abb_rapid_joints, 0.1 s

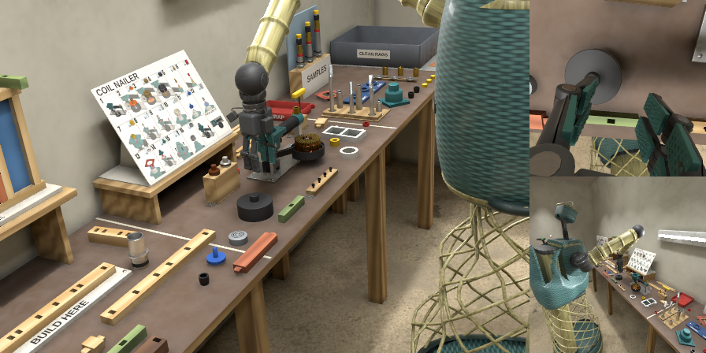R joints 121 27 42 115 107 52 100, 655 -94 144, 0 0 -100, -51 -86 0, 56. Torso joints 655. Base. Camera 275 1486 845, 21 -88 -42, -98 -19 -9
MoveAbsJ [121.4,27.4,42.1,114.5,106.8,51.8,99.6], vmax, fine, tool0;
g_MoveTo 56.0;
Set_torso [654.6];
Set_base [0.0,0.0,0.0];

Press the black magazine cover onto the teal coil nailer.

MoveAbsJ [118.4,23.8,43.2,111.1,106.9,50.9,99.8], vmax, fine, tool0;
